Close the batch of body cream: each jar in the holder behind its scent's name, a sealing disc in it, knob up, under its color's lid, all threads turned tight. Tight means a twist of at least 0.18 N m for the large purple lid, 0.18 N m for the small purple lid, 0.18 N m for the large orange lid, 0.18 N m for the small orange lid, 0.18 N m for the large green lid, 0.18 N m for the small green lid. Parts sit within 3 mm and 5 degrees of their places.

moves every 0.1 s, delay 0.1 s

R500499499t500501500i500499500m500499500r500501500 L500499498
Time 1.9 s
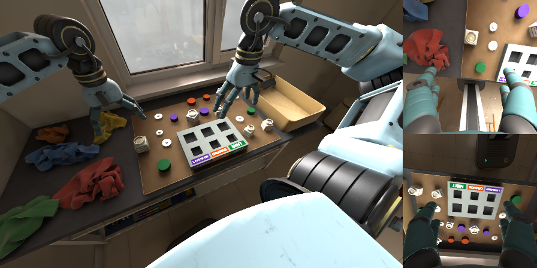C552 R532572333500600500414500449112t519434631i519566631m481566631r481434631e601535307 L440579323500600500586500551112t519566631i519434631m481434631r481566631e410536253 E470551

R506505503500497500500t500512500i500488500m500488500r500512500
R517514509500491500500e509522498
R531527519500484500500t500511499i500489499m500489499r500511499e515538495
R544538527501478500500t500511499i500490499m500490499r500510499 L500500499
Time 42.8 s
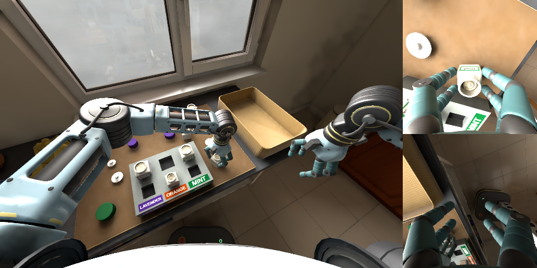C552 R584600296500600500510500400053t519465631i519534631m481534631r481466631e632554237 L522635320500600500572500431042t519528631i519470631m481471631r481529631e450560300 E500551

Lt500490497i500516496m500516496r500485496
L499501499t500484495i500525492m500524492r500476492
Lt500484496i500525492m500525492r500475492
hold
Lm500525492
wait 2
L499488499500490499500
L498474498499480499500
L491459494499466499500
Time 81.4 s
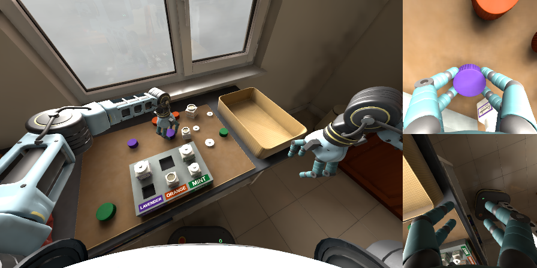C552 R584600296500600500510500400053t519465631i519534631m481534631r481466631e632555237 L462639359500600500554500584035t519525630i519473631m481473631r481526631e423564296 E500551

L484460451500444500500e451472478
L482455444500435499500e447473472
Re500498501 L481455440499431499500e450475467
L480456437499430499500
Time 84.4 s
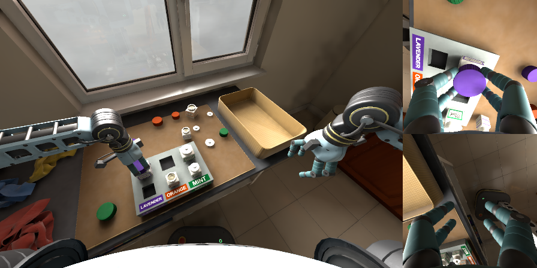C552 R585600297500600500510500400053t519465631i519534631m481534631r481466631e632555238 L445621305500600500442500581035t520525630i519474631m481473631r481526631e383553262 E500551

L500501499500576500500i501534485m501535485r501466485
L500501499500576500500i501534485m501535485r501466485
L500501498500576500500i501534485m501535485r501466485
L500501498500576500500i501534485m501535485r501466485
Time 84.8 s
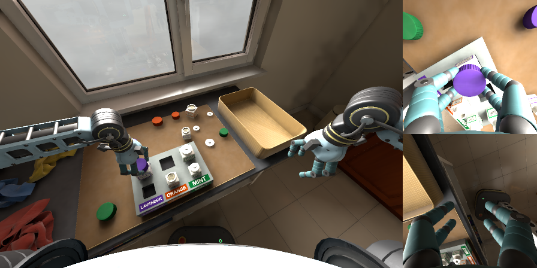C552 R585600297500600500510500400053t519465631i519534631m481534631r481466631e632555237 L445621305500600500517500598035t520525630i519474631m481473631r481526631e383554262 E500551

L500501498500576500500i501534485m501535485r501466485
L500501498500576500500i501534485m501535485r502466485
L500500498500576500500i502534485m502535485r502466485
L500501498500576499500i502534485m502535485r502466485
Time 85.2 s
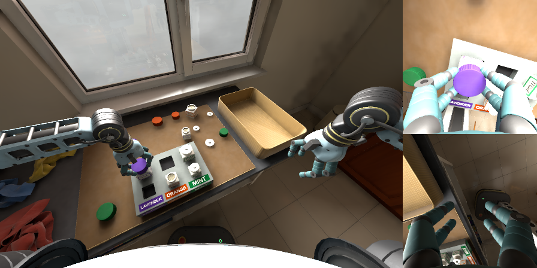C552 R585600296500600500510500400053t519465631i519534631m481534631r481466631e632555237 L445621304500600499583500556035t520525630i519474631m481473631r481526631e383554262 E500551

L500501499500576499500i502534485m502535485r502466485
L499501499500576499500i502534484m502535484r502466484
L499501499500576499500i502534484m502535484r502466484
L499501499501576500500i502534484m502535484r502466484
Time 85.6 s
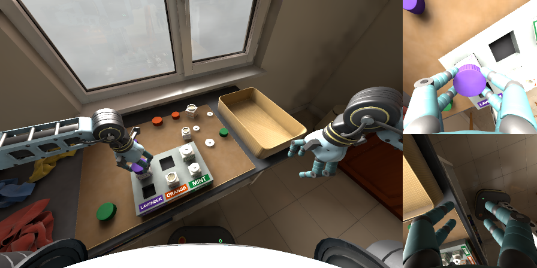C552 R585600296500600500510500400053t519465631i519534631m481534631r481466631e632555237 L445621304500600499598500479035t520525630i519474631m481473631r481526631e383555262 E500551

L499501499501576500500i502534485m502535485r502466485
L499501499500575499500i502534485m502535485r502466485
L499501499500575499500i502534484m502535484r502466484
L499501499500575499500i502534484m502535484r502466484
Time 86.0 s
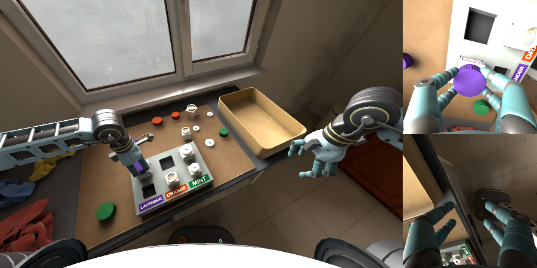C552 R585600297500600500510500400053t519465631i519534631m481534631r481466631e632555237 L445621305500600500561500421035t520525630i519474631m481473631r481526631e383556262 E500551

L500501499500576500500i502534484m502535484r502466484
L500501499500576500500i502534485m502534485r502466485
L500501499500576500500i502534485m502534485r502466485
L500501499500572499500i502534484m502534484r502466484
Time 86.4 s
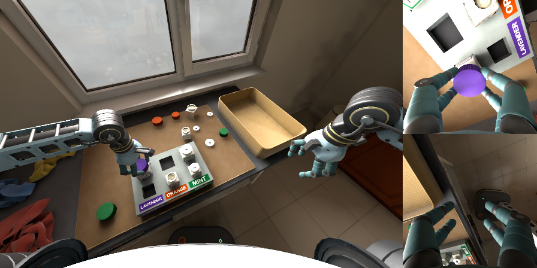C552 R585600297500600500510500400053t519465631i519534631m481534631r481466631e632555237 L445622305500600500476500403035t520525630i519474631m481473631r481526631e383556262 E500551

L500501499500553499500i502534484m502534484r502466484
L500501499500531500500t498480493i502534484m502534484r502466484
Li502534484m502534484r502466484
Li502534484m502534484r502466484
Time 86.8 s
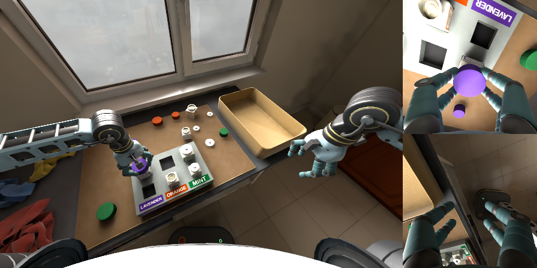C552 R585600297500600500510500400053t519465631i519534631m481534631r481466631e632555237 L445622304500600500429500429035t519525630i519474631m481473631r481526631e383556261 E500551

Li502534485m502534485r502466485
Li502534485m502534485r502466485
L500500499500500500500t499484495i502527490m502527490r502473490
L500499499t500495499i501509498m501510498r501491498
L500499500500496500500t500501500i500499500m500499500r500501500
L500499499500477499500t500503500i500497500m500497500r500503500
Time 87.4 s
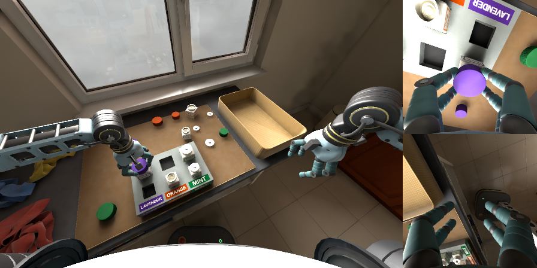C552 R585600297500600500510500400053t519465631i519534631m481534631r481466631e632555237 L445622304500600500427500431036t519526630i519473631m481473631r481526631e383556261 E500551

L500499499500456499500t500504500i500495500m500495500r500504500
L500499499500438500500t500506500i500494500m500494500r500506500
L500500499500429500500t500505501r500506500
L500500500500426500500i500498500m500498500r500503500
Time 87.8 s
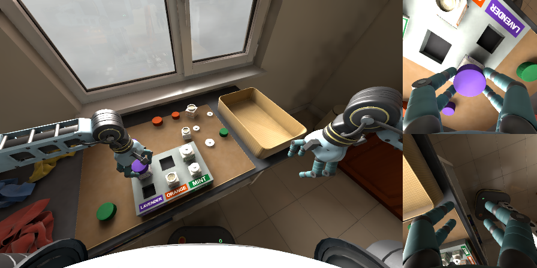C552 R585600297500600500510500400053t519465631i519534631m481534631r481466631e632555237 L445621304500600500455500411046t519531630i519469631m481468631r481531631e383557261 E500551

L499500499500424500500e500500500
L499500499500424500500
L499500499500424500500
L500499499500424500500t500499500
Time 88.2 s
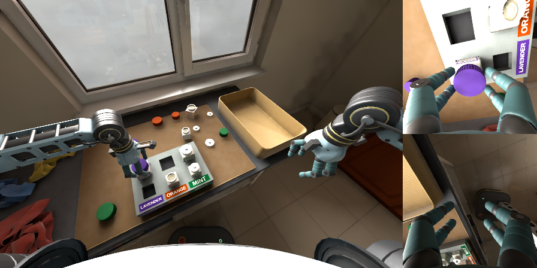C552 R585600297500600500510500400053t519465631i519534631m481534631r481466631e632555237 L445621304500600500532500405051t519534631i519467631m481466631r481534631e383557261 E500551

L500499499500424500500
L500499499500424500500e501500501
L500500499500424500500
L500500499500424500500
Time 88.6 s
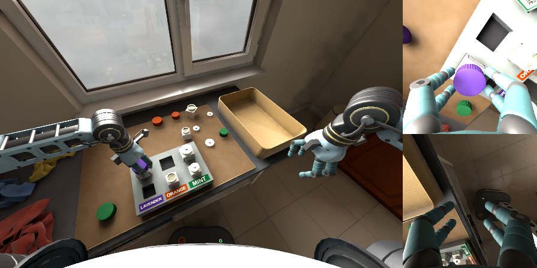C552 R585600297500600500510500400053t519465631i519534631m481534631r481466631e632555237 L445621304500600499590500457051t519533631i519467631m481466631r481534631e383558261 E500551

L500500499500424500500
L500500499500424501500
L499500499500424501500e500499501
L500500499500424501500
